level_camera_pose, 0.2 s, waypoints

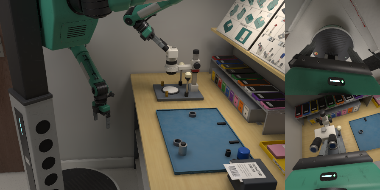R 105 393 1449, 74 67 3, 2 3 -100, 30. L -221 842 1400, 0 100 0, 68 0 -73, 110. Base. Camera 1494, 1 43 90, 100 -2 0
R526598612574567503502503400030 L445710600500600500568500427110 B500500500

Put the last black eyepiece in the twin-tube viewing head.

R526598612574567503502503400041 L445711600500600500568500427110
